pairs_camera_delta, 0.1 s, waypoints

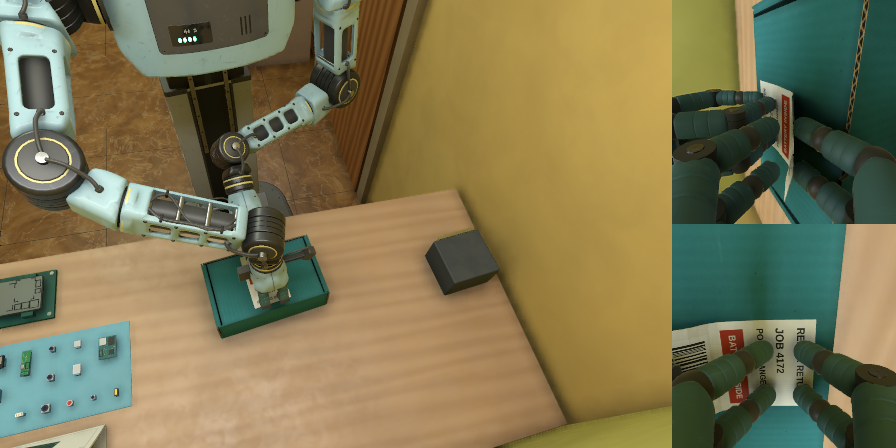R -135 133 870, -10 53 84, 36 81 -47, 13, tips 19 -15 131, 19 15 131, -19 15 131, -19 -14 131. L -163 63 894, 25 97 5, -27 2 96, 8, tips 18 14 131, 19 -11 130, -19 -11 130, -19 13 131. Base. Camera 915, 11 -50 -86

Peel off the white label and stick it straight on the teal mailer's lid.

R: position x=+0 y=+1 z=+0 rotation rx=+0.6 ry=+0.0 rz=+0.4 grip=+2 thumb thumb_x=+0 thumb_y=-2 thumb_z=+1 index index_x=+0 index_y=+0 index_z=+0 middle middle_x=+0 middle_y=+2 middle_z=+1 ring ring_x=+0 ring_y=-4 ring_z=+1 | L: position x=+0 y=-1 z=+1 rotation rx=-0.3 ry=+0.2 rz=+0.4 grip=+1 thumb thumb_x=+0 thumb_y=+0 thumb_z=+0 index index_x=+0 index_y=+1 index_z=+0 middle middle_x=+0 middle_y=+0 middle_z=+0 ring ring_x=+0 ring_y=+0 ring_z=+0 | base forward=+0 left=+0 turn_left=+0.0
